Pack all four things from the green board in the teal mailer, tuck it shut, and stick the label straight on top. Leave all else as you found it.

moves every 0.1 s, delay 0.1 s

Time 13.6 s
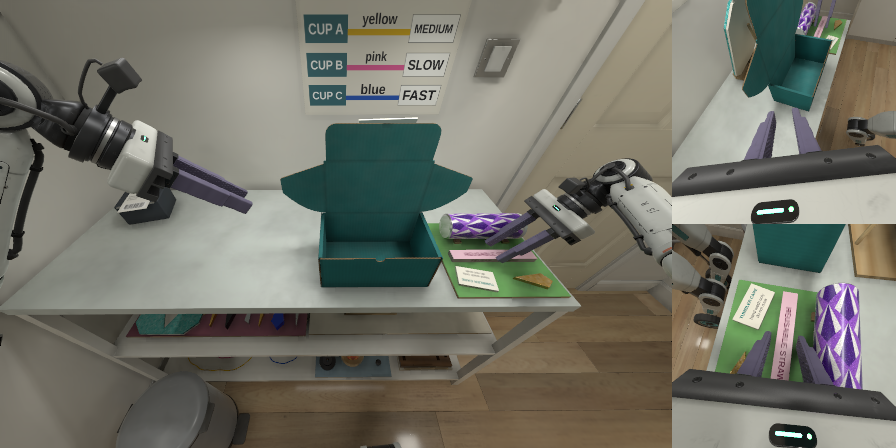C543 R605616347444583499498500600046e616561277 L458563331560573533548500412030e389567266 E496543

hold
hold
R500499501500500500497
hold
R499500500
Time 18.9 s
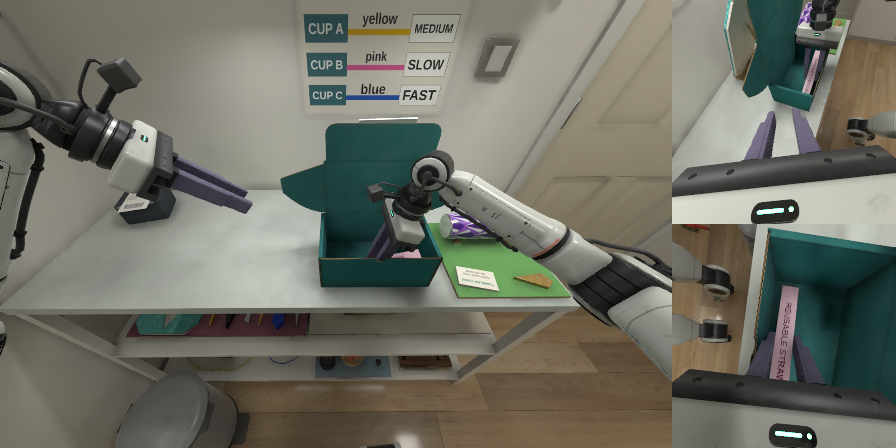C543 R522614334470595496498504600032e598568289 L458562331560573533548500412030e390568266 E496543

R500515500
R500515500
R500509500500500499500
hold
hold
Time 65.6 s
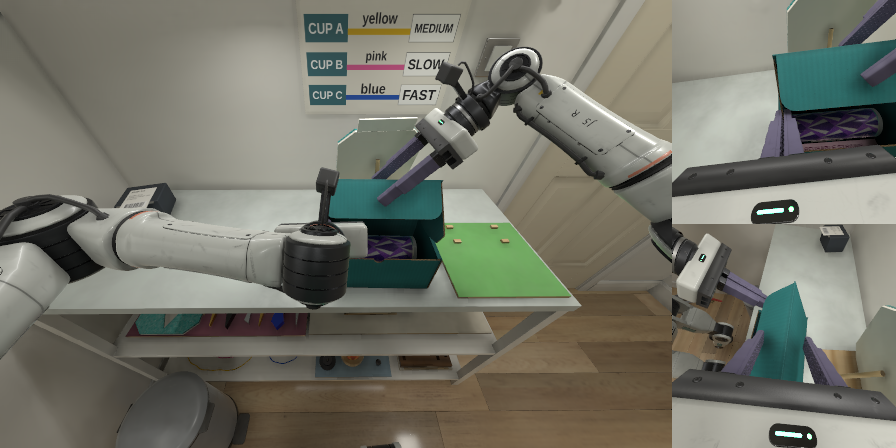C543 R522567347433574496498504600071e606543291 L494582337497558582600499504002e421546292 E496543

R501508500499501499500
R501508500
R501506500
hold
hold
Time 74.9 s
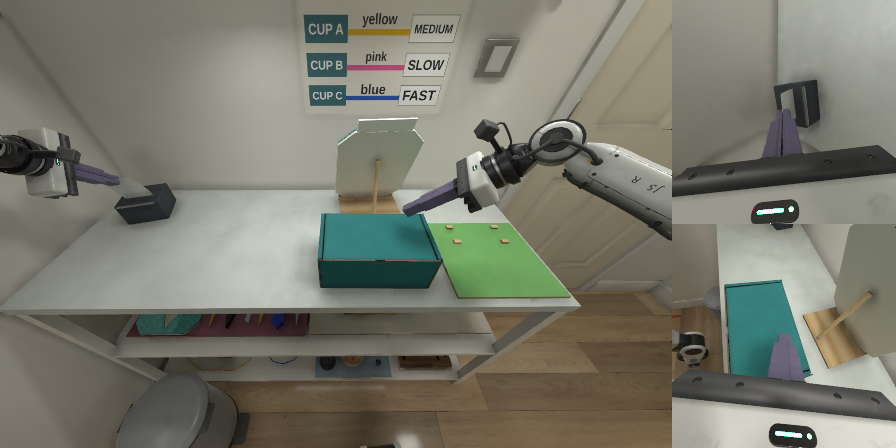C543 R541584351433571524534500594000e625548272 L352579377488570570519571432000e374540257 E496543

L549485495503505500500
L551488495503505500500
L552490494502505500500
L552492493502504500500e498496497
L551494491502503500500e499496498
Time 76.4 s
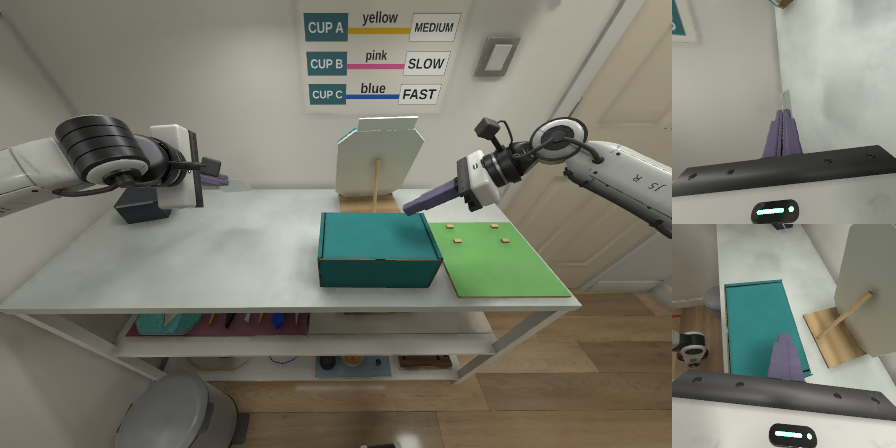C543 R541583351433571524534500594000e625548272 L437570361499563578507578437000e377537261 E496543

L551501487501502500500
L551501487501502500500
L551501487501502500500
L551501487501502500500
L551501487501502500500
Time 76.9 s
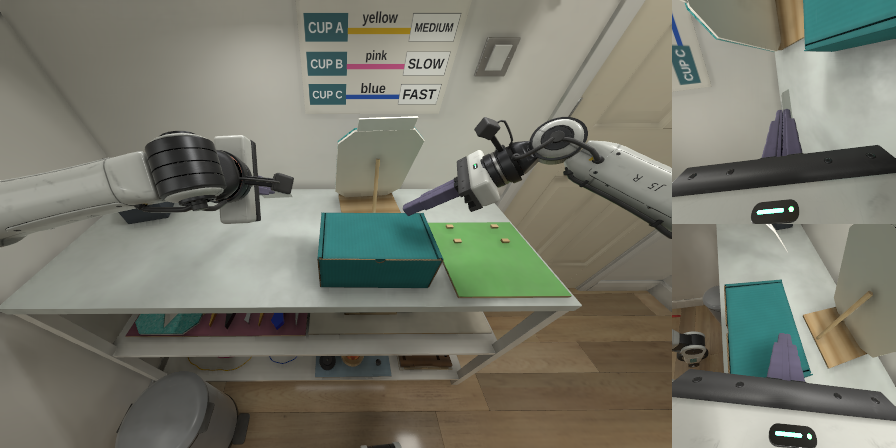C543 R541583351433571524534500594000e625548272 L465571354502562579505579438000e391538277 E496543

L551501487501502500500
L551501488501502500500
L551501488501502500500
L551501487501502500500
L551501487501502500500
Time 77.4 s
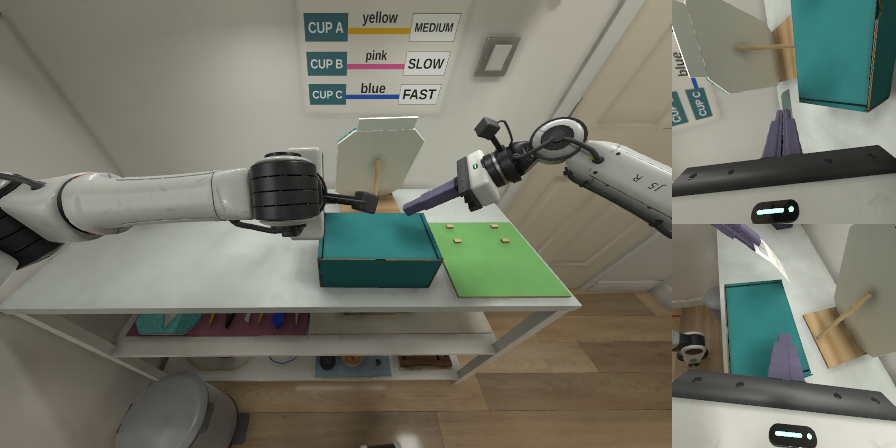C543 R541583351434571524534500594000e625548272 L494571347504560580502580440000e414538290 E496543

L551501487501502500500e548493511
L551501487501502500500e549482506
L551501487501502500500e547486503
L539501490500502500500e537494500
L517500495e516498500
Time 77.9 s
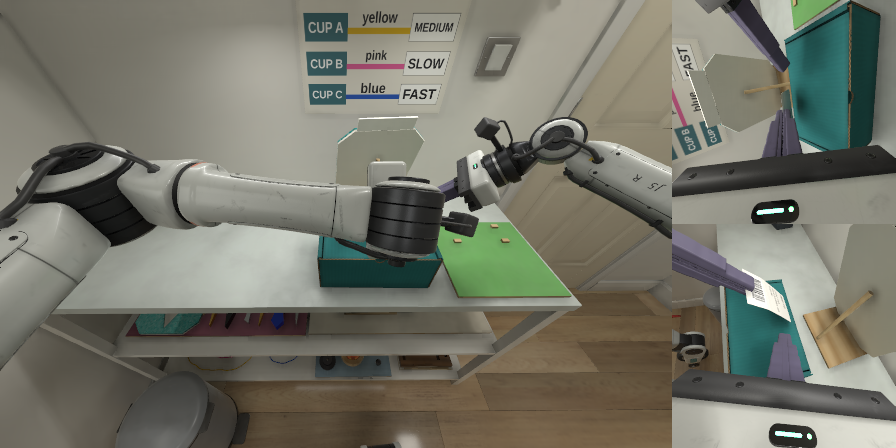C543 R541583351433571524534500594000e625548272 L522572340506559581500581441000e441534295 E496543

Re500499500 L503500499
hold
hold
L500510499501501500500
R497500500 L499523496
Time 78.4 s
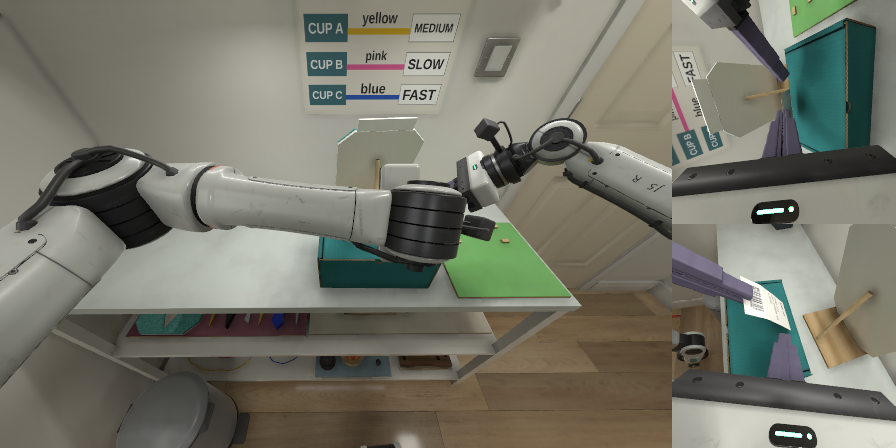C543 R541584351433571524534500594000e625548272 L524573339507559581500581441000e445534295 E496543

R482505503 L499526492e500503500
R467509506501500500500 L500525489e502495500
R464509505 L500524489
R470507502 L500523490
R479508500 L500514494499500500500
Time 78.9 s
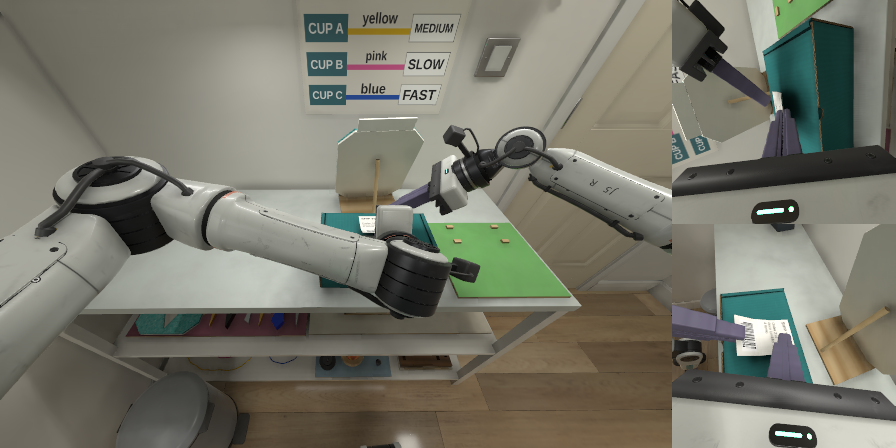C543 R528587352433571524533500594000e620550277 L524587335508558581499581442000e446536295 E496543

R486510500
R492513500 L500500499
R496514499
R498509500
R499503500
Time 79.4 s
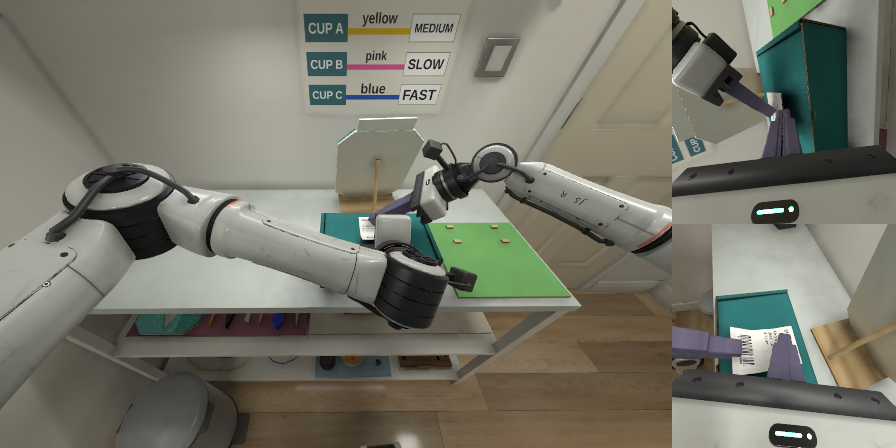C543 R522593352433570524534499594000e617553280 L524589334508559581500581441000e446538295 E496543

hold
R500502500
L500500500500500500514
hold
hold
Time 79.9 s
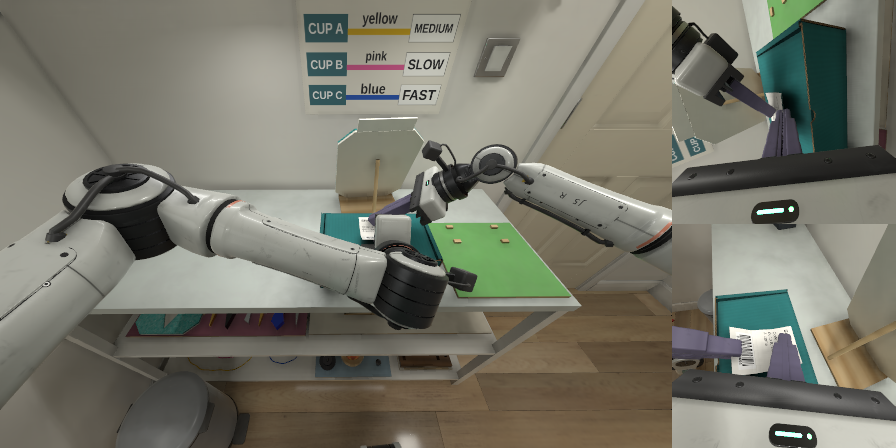C543 R522593352433570524534499594000e617553280 L524589334508559581500581441000e446538295 E496543

hold
L500499498
L498494491498500500500
R500501499e500499500 L495489484495500500500e497484500
R500497494 L483486488494502500500e481476500
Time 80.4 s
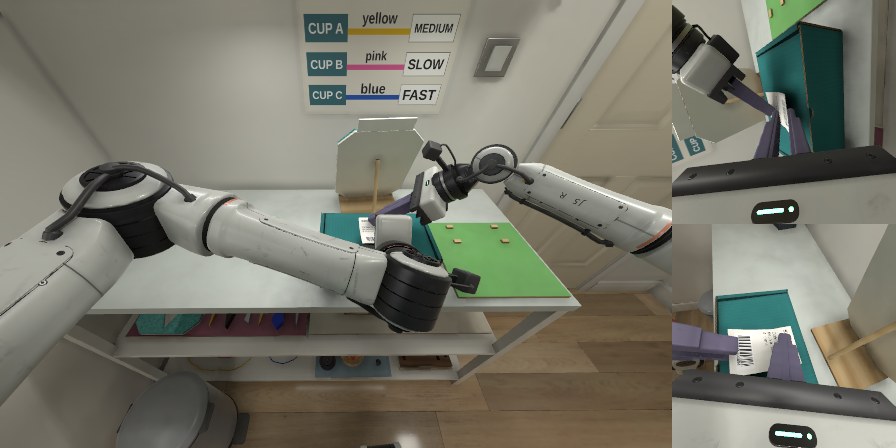C543 R522593352433570524534499594000e617553280 L523588331508560579500580439014e446538295 E496543

R500492487 L471486495495505501500e462480499
R499492481 L463486499495507501500e448486496
R500497478 L460485501495507500500e442489491
R500503485 L460485502495507501500e442488486
R500507494 L463486502495507501500
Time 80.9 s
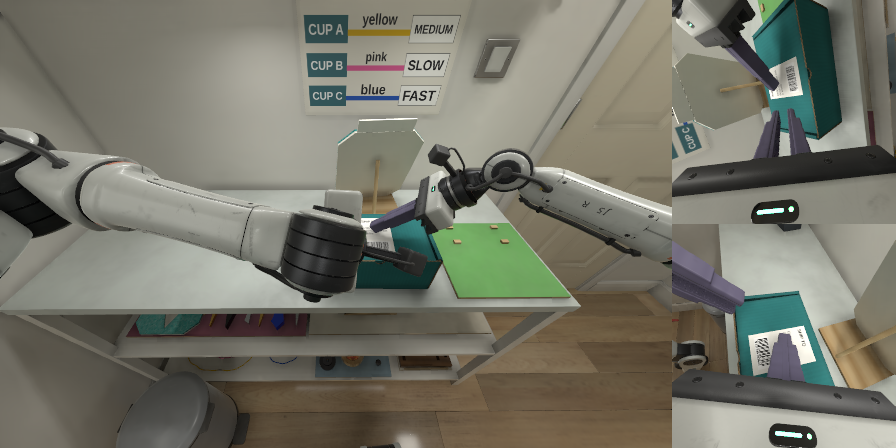C543 R522591344434571525534499594000e621551276 L506580328516568572492573433014e424528293 E496543

R500509498 L477491501497505500500
R500509499
R501505500
R501505500
L499501501
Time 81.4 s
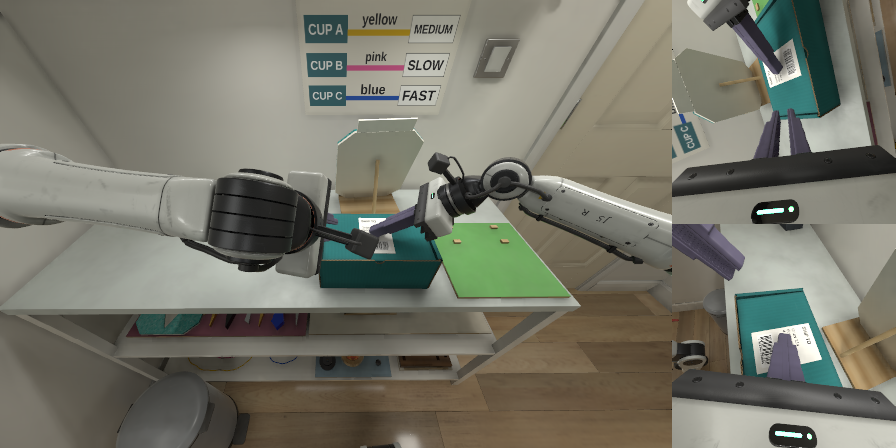C543 R522593343433570525534499594000e621552275 L498576329520570568488571431014e409526288 E496543

R501504499
R501498495
R501492489
R500491482
R499496477
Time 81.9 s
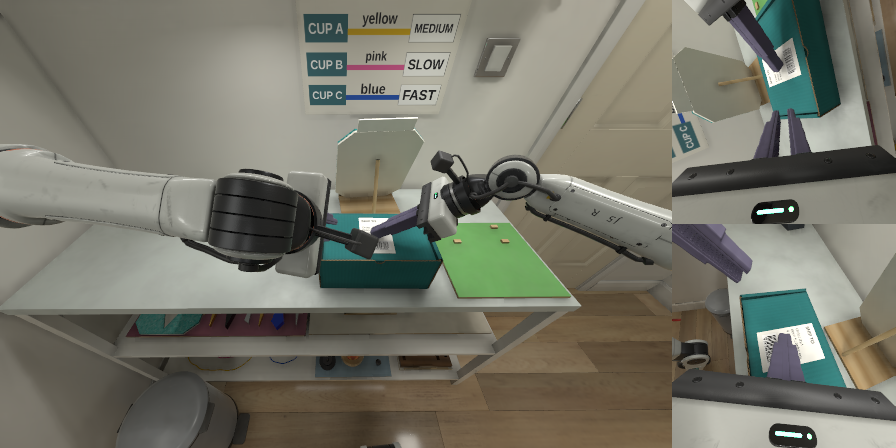C543 R522591339433570524534499594000e622551274 L497577329520570568488571431014e409526287 E496543

R500503484
R500507493
R500510498
R500509499
R500505499
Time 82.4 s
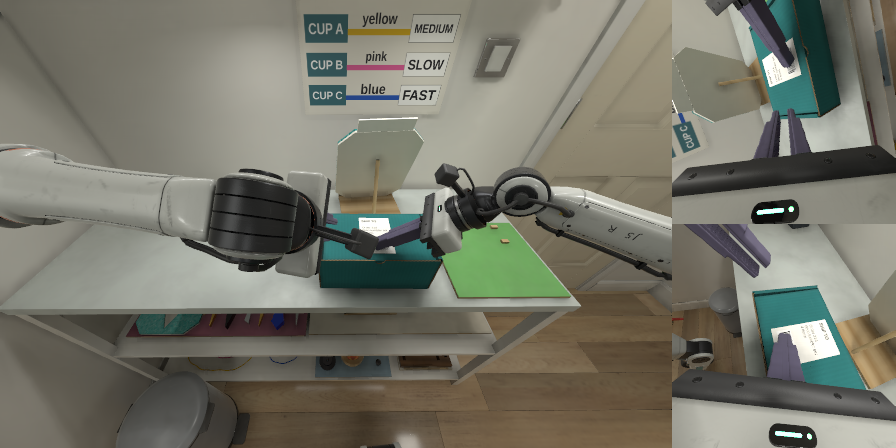C543 R522594334433570525534499594000e625551270 L497576329520570568488571431014e409526287 E496543

R500505499
hold
hold
R505486498499501499540 L498499500500500500536
R513468496499503499540 L495497501
R528464494500506500540 L490493500
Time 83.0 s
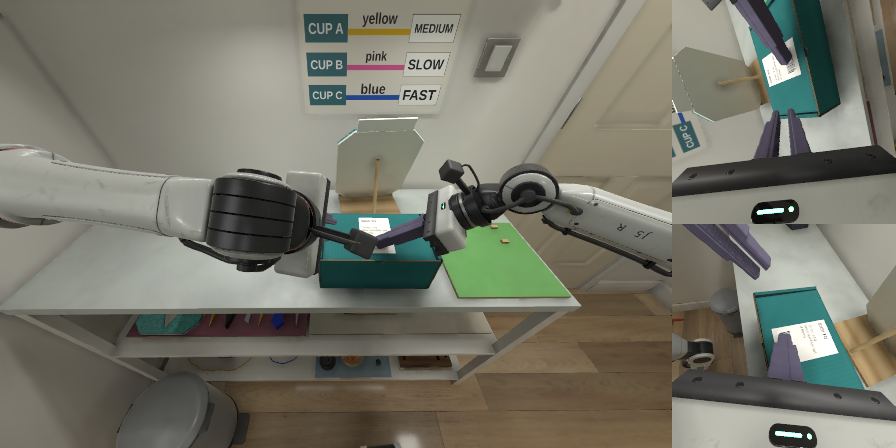C543 R524589333434570525535499594000e626550269 L497576329520570568488571431014e409526287 E496543

R540473490499509500540 L486491499
R546477488499510500535 L484490500
R547478488500510500500 L482490501
R547478489500510500500 L482490501
R543480490500509500500 L484490500
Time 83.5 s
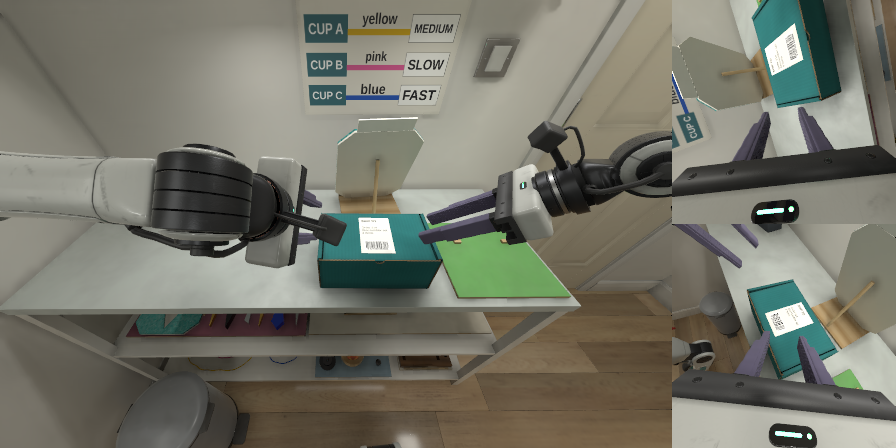C543 R547575327440571537551499586050e636540250 L488571329520570568488571431050e401524283 E496543

R526488493500505500500 L490494500
R509496498
R501500501499500500500
hold
hold
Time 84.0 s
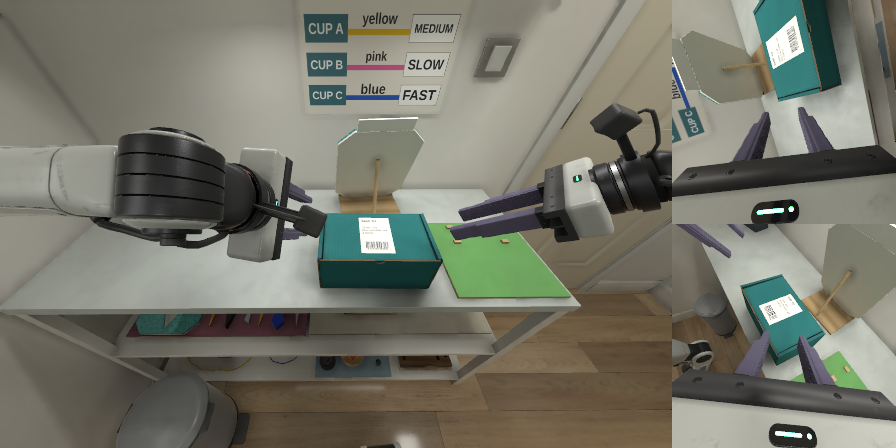C543 R557570325442571540557500582050e639535237 L485569329520570568488571431050e397523279 E496543

hold
hold
hold
hold
hold
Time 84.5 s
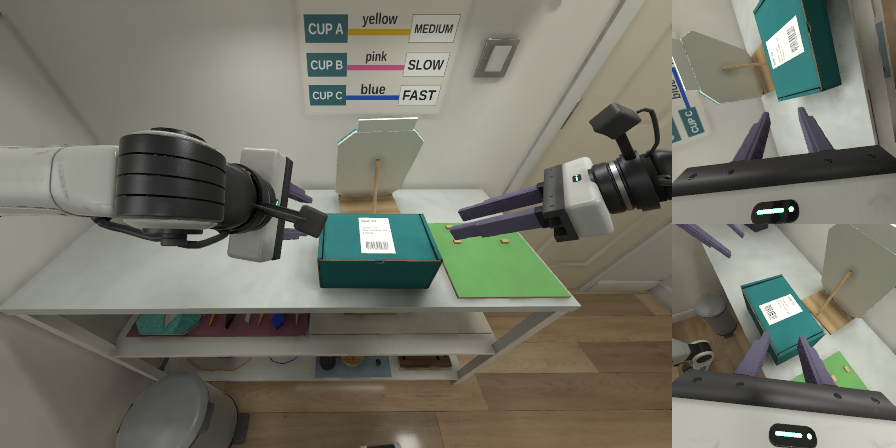C543 R556570325442571540557500582050e639535238 L485569329520570568488571431050e397523280 E496543

hold
hold
hold
hold
hold
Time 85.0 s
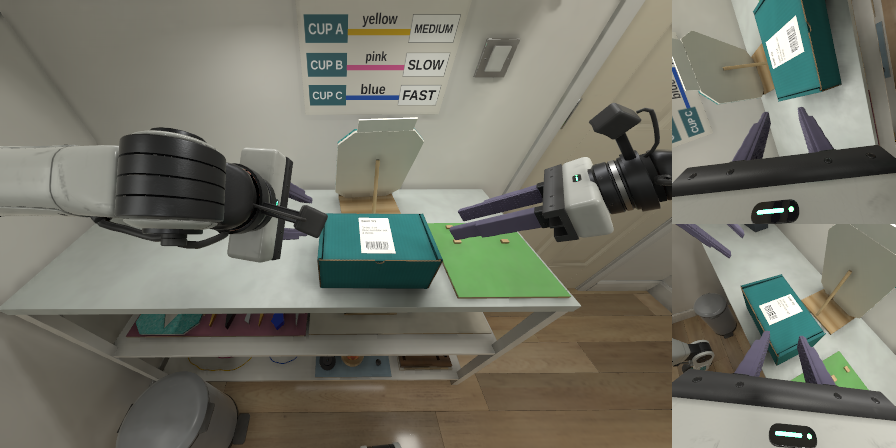C543 R556570325442571540557500582050e639535238 L485569329520570568488571431050e397523280 E496543

done
